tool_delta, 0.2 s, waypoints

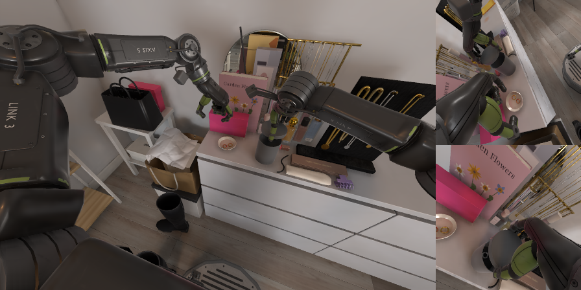R 195 365 433, 0 100 0, 32 0 95, 82, tips 15 -1 125, 21 95 126, 4 97 126, -13 91 122, -27 91 109. L -17 338 452, -16 99 3, -98 -16 15, 35, tips 16 -12 112, 15 -82 113, 7 -43 74, -10 -40 66, -21 -39 60. Camera 518, 0 72 69, 100 0 0

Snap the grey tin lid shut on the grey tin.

R500499505500500500485t502545495i499474500m500484499r500494500l500502500 L500500500500500500500t500500500i500500500m500500499r500500500l500500500
